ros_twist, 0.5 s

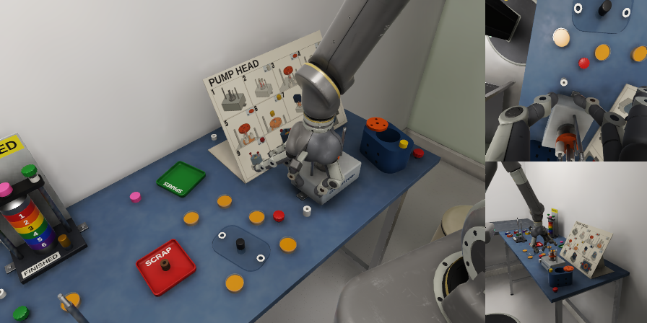R 468 10 103, 4 2 -100, 85 53 4, 28, tips 0 -27 176, 30 123 159, 0 24 178, -30 121 160. Base. Camera -13 329 703, 70 -23 -68, -37 -92 -7

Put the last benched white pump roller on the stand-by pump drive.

twist: {linear: {x: -0.013, y: 0.006, z: -0.070}, angular: {x: 0.00, y: 0.00, z: -0.05}}
gripper: {position: 0.028}
thumb: {thumb_x: 0.000, thumb_y: 0.000, thumb_z: 0.000}
index: {index_x: 0.000, index_y: 0.000, index_z: 0.000}
middle: {middle_x: 0.000, middle_y: 0.000, middle_z: 0.000}
ring: {ring_x: 0.000, ring_y: 0.001, ring_z: -0.001}
cmd_vel: {linear: {x: 0.000, y: 0.000}, angular: {z: 0.000}}
